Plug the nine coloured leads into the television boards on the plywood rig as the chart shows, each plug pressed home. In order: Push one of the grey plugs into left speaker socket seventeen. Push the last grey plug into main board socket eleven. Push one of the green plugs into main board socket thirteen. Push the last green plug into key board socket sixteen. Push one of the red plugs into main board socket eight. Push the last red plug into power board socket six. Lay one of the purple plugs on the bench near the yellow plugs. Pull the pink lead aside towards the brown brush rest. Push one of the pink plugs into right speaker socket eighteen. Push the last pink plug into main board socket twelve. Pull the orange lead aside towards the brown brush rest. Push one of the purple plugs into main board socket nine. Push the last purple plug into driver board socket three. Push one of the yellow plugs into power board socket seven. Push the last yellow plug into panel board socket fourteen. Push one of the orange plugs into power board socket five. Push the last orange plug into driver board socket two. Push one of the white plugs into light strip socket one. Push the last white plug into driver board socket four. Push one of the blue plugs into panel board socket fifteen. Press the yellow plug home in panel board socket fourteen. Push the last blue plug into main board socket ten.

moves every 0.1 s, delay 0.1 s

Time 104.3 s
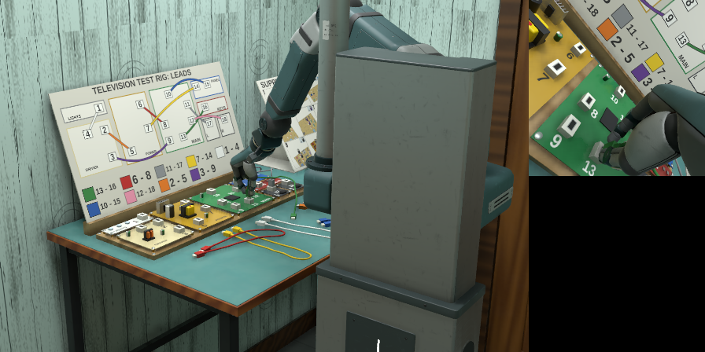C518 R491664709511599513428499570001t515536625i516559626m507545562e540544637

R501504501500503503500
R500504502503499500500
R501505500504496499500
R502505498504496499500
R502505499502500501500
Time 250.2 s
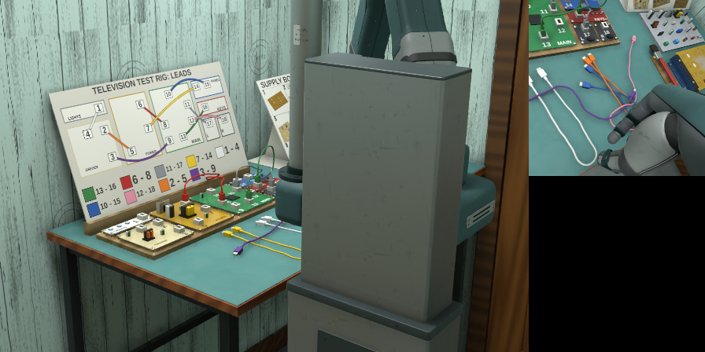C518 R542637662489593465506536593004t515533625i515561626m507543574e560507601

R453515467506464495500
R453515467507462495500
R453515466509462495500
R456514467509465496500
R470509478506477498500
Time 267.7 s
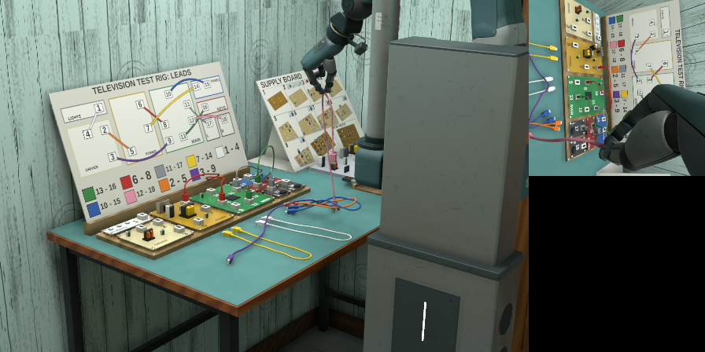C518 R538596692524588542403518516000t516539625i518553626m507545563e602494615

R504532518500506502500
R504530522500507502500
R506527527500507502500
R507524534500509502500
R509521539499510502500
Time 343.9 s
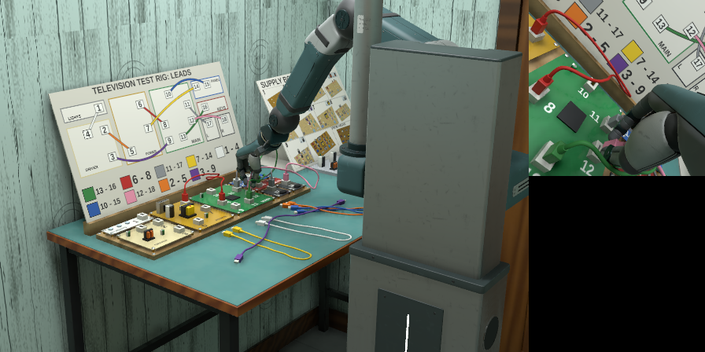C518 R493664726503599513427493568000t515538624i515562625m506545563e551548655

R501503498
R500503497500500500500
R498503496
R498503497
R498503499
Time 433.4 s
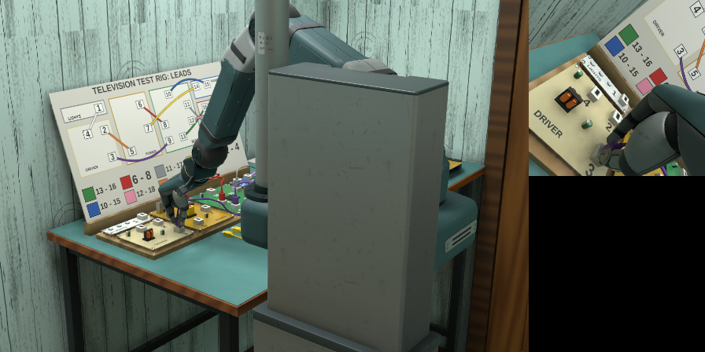C518 R450665660503598517425491565001t514535624i516557625m506545563e505545593

R502508499501498498500
R501508500500499499500
R500509500498502501500
R499509501499501501500
R499509500500499499500
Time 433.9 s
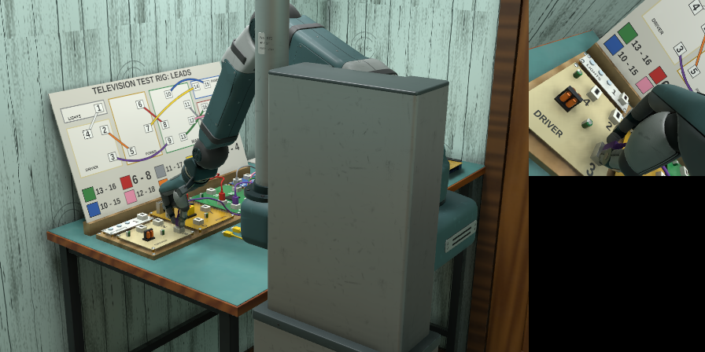C518 R450666660503599517425491565001t514535624i516557625m506545563e505545594

hold
hold
R501506500
hold
hold
R500504500
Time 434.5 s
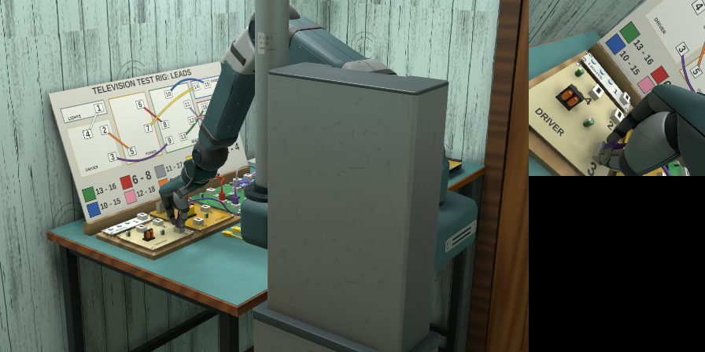C518 R450666660504598517424492565002t514535624i516557625m506545563e505546594

R500503500t503516495i503485495
R500502500t502515495i502486495
Rt502514496i502487496
R500503500i502487496
Rt502513496i502488496
hold
Rt502509497i501492497m500500502
Rt501502499i500500499m500499504
Rt501497500i499505500m500497508
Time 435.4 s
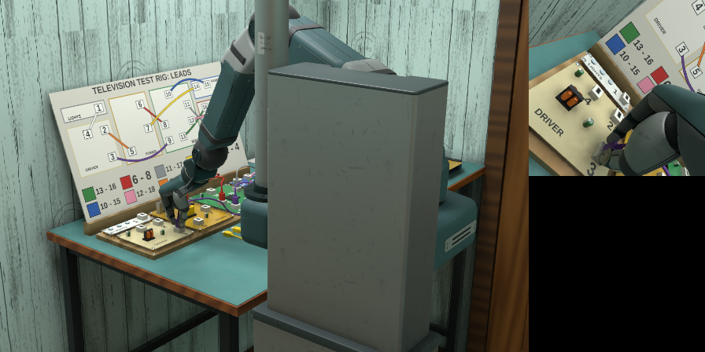C518 R450666660504598517424492565003t514534624i516559625m506544565e505545594

Rt501496500i499505500m500499510
Rt501496500i499505500m500500509
Rm500501507
Rt500499500i500501500m499501506
R500501499i500499500
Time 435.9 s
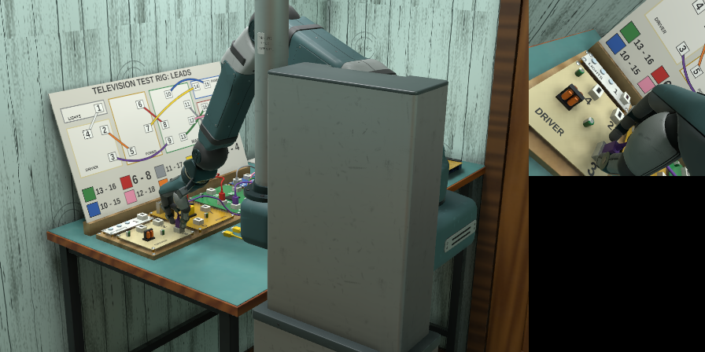C518 R450666660504598517424492565009t515530624i515564625m506543575e505545594

R496496495500499500500t500501500
R493489490500498500500
R491479489499498500500
R492470491498498499500m500500499
R494462494496499496500m500500498
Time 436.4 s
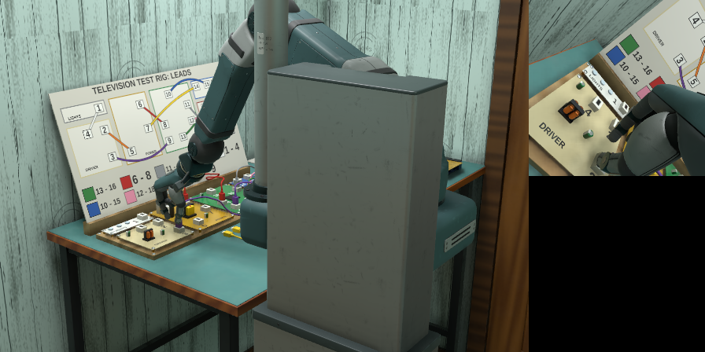C518 R447657656505599516422494562008t515530624i515563625m506544577e505539590

R496459496494499495500
R497471499m500500498
R499489499498500498500
hold
hold
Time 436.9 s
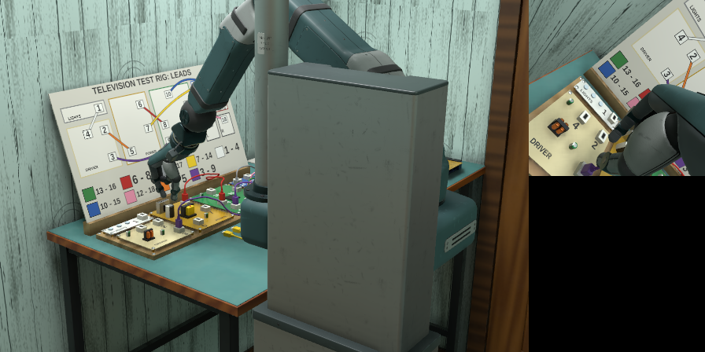C518 R446647655509599511422500562008t515530624i515563625m506544575e507533587

R515500508494516507500t500497500i500503500
R530500516487531514500
R538501520486539518500t500498500
R538502519488538520500
R539502518491537521500
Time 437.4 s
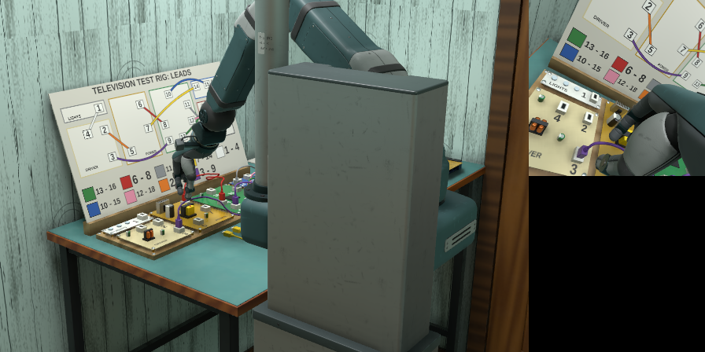C518 R460648662482598494466500594012t515528624i516565625m506544575e514531590

R541503517493536523500
R541503517496533523500
R540503516499530523500
R538503515502527523500
R538505514504524523500
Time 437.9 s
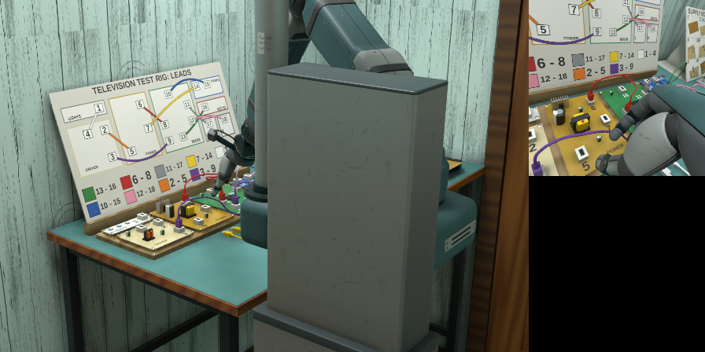C518 R476648669447584509516500599012t515528624i516565625m506544575e523530595

R536509514505521521500
R532514512506517519500
R525522510506513515500
R520529508505509512500
R517534507504507509500
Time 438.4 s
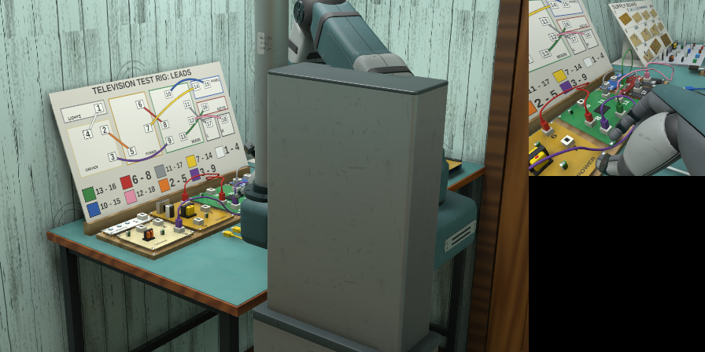C518 R491658676429561534544500590012t515528624i516565625m506544575e527542604

R514534505504506508500
R510523503
hold
hold
R501500500
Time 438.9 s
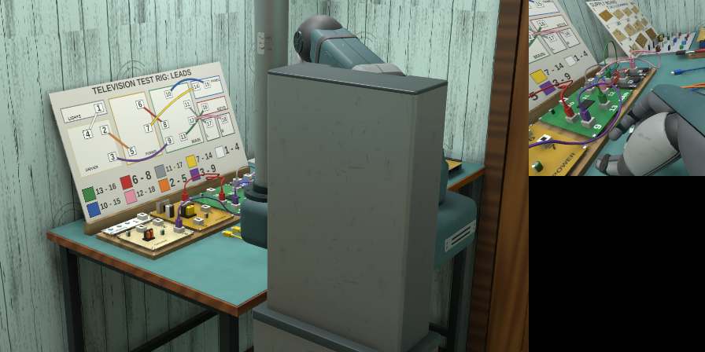C518 R494665677427556539547500588012t515528624i516565625m506544575e527553609

R499501499
R491506492500498500500
R484512485500496500500
R484516485501496500500
R489517489
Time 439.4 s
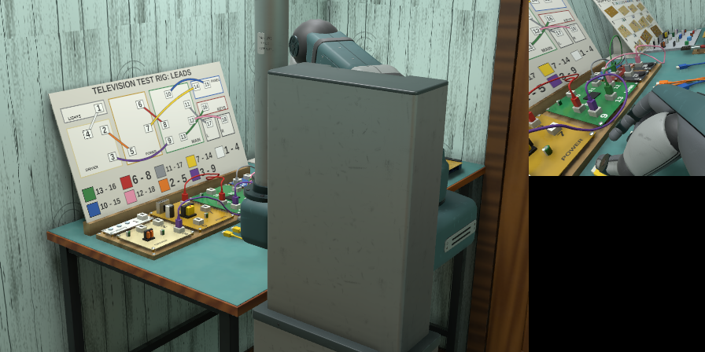C518 R488671672425556536544500590012t515528624i516565625m506544575e524557609

R494516494500499500500
R497514498
R499509500500500500500
hold
hold
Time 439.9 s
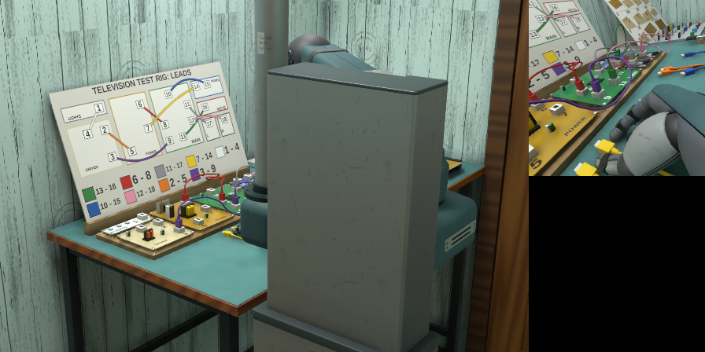C518 R487675671425556536543500590011t516528624i516565625m506544575e523562610

R501502500t499505500i500496500
R501503500
Ri500495500
Rt499505500i500494500
Ri500494500
Rt498504500i500493500
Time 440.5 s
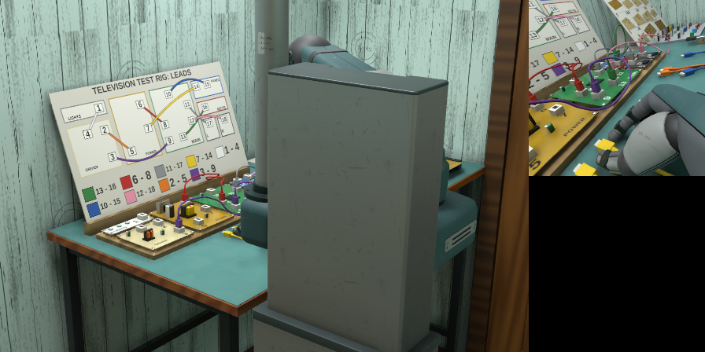C518 R487675671425555536543499590005t517533625i516562626m506544575e523562610

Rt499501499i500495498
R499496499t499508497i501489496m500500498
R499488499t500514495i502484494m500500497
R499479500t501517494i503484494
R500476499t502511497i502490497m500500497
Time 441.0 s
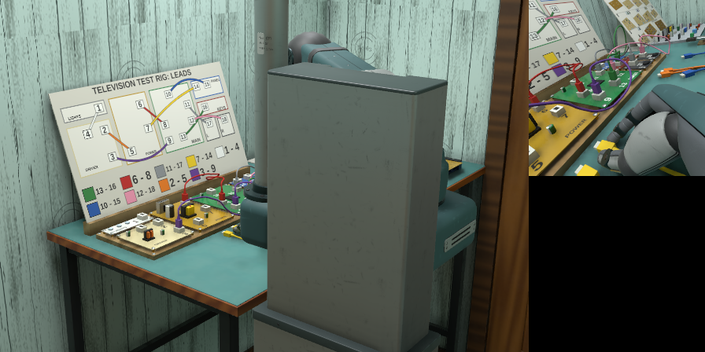C518 R487672671425556536543500590002t515534624i516558625m506544573e523558609

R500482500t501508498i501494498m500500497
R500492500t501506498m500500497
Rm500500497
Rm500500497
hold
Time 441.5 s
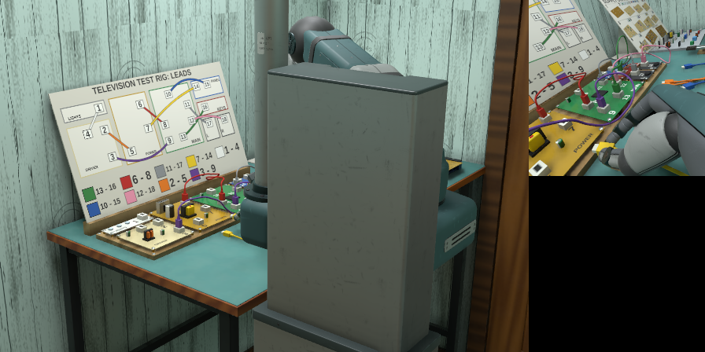C518 R487666671425556536543500590000t516536623i516557625m506544568e523554608

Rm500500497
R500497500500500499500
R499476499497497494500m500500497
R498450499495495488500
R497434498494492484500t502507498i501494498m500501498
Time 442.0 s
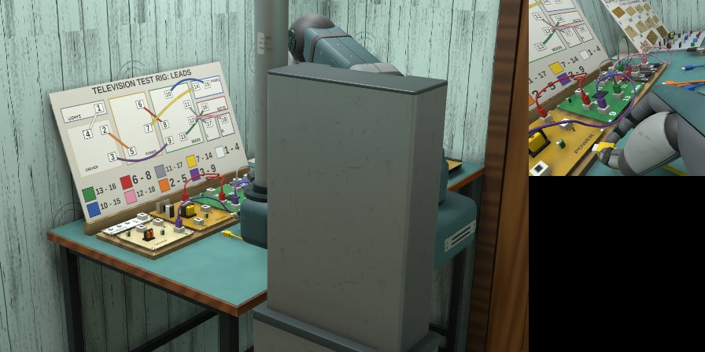C518 R487657671429563531540500592000t516536623i516558625m506544564e525542604

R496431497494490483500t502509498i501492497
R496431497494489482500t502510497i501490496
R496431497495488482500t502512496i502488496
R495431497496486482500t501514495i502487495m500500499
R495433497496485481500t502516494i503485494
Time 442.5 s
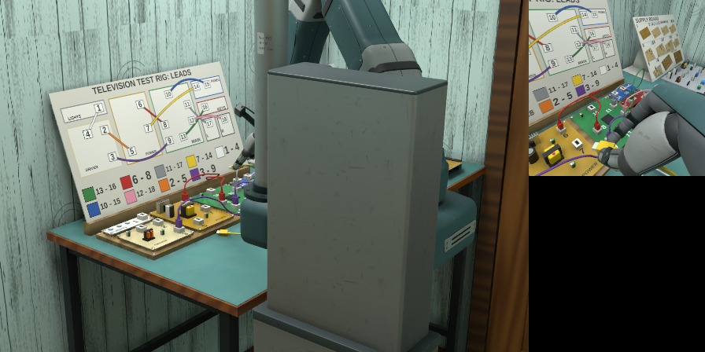C518 R486627669445582514524499597001t517535624i516558625m506545563e533513582

R494434497497482481500
R494435497499480480500
R494435496500477479500
R494437496502475479500
R493439495504473479500
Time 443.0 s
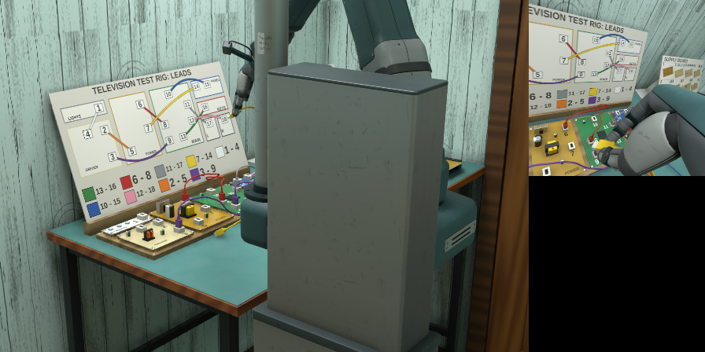C518 R485591667478598497484499599001t517536624i517559625m506545563e538503568

R493440495506470479500
R493441494508469480500
R494442493511468481500
R494443491513469482500
R495446491514471484500
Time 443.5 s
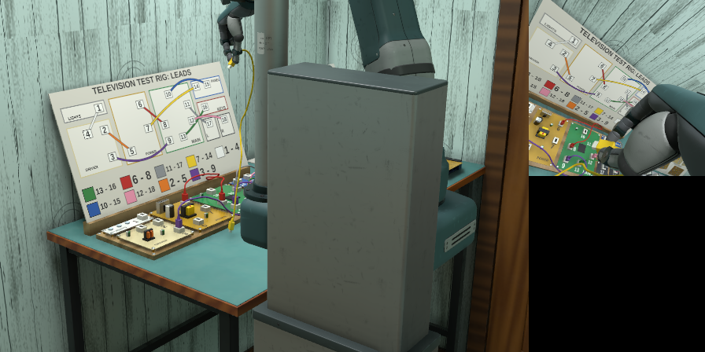C518 R484564665510599509439499579001t517536624i517559625m506545563e540499560

R497464494510481490500
R498485498t501513496i501486495
Rt501508498i500491498
Rt501506498i500493498
hold
